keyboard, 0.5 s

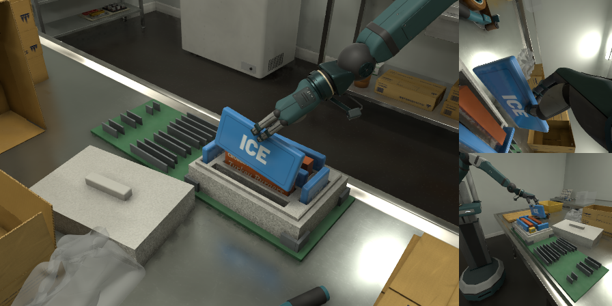R 84 508 748, -58 78 24, -61 -21 -77, 13, tips 16 32 124, 22 59 126, 5 60 125. Base. Camera 745, 1 60 80, 100 -2 0

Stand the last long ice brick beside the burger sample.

> a6 f39 w7 e1 x13
